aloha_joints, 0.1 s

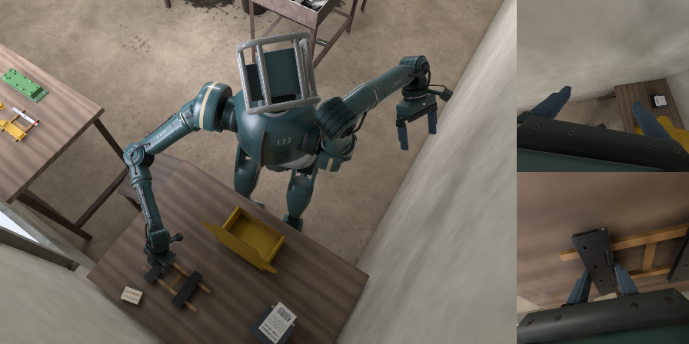R joints 59 44 -78 85 50 -68 62, 557 -278 821, 33 -10 -94, 28 96 -1, 42. L joints 156 -8 31 126 44 92 -97, 5 437 1291, 48 43 -76, 78 -60 16, 110. Torso joints 426. Base. Camera 678 202 2227, -40 -17 -90, -34 94 -2
[2.723, -0.148, 0.547, 2.203, 0.762, 1.611, -1.690, 1.00, 1.026, 0.775, -1.353, 1.487, 0.876, -1.190, 1.080, 0.38, 0.426, 0.000, 0.000, 0.000]

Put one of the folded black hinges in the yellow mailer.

[2.724, -0.147, 0.547, 2.203, 0.762, 1.611, -1.690, 1.00, 1.026, 0.778, -1.351, 1.489, 0.878, -1.191, 1.078, 0.29, 0.426, 0.000, 0.000, 0.000]
